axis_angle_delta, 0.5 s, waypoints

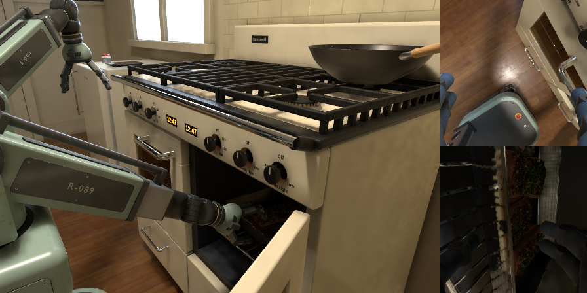R 652 -140 525, 84 -10 -53, 52 -6 85, 68, tips 0 -47 145, 12 37 146, -12 37 147. L 367 428 891, 14 11 -98, 81 -58 5, 126, tips 0 75 145, 12 -74 147, -12 -74 147. Camera 121 -689 1071, 55 75 -36, 81 -59 0

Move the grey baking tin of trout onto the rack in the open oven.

right position: -2.5 -3.6 2.1; rotation: -0.38 -0.06 -0.92 7.8; gripper: 6.0; thumb: 0.0 0.8 0.0; index: 0.0 0.1 0.0; middle: 0.0 0.1 0.0
left position: 0.0 0.0 0.0; rotation: 0.28 -0.96 0.02 0.1
